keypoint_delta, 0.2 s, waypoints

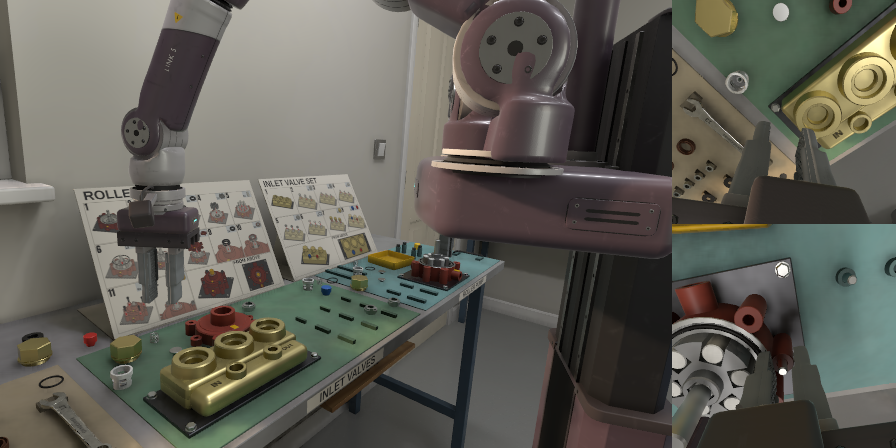R 345 317 1177, 0 100 0, 62 0 79, 18. L -239 226 549, 0 100 0, 100 0 1, 24. Base. Camera 378, 1 20 98, 100 -5 0

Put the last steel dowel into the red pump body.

R500486501 L500500500
